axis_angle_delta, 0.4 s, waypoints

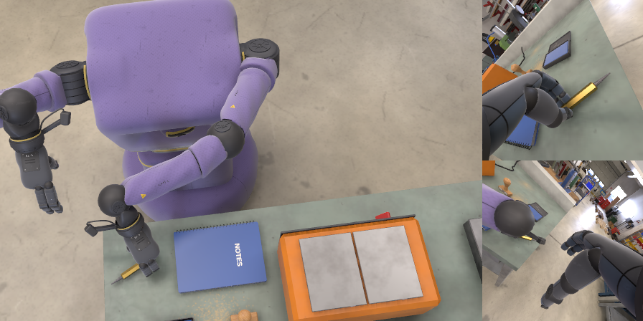R 511 -252 218, 0 0 -100, 100 0 0, 83, tips 17 -11 104, 26 92 107, 7 92 107. L 641 -98 15, -1 0 -100, -88 -48 1, 7, tips 17 -28 105, 26 -51 106, 7 -51 106. Camera 1004 91 1290, -42 5 -90, 13 99 0

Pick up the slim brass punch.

right position: 0.0 0.0 0.0; rotation: -0.79 -0.61 -0.07 0.1
left position: -0.3 0.9 1.6; rotation: 0.11 0.13 0.99 0.5; gripper: 0.0; thumb: 0.5 -3.6 -2.0; index: 0.0 2.5 -1.6; middle: 0.0 1.5 -0.7
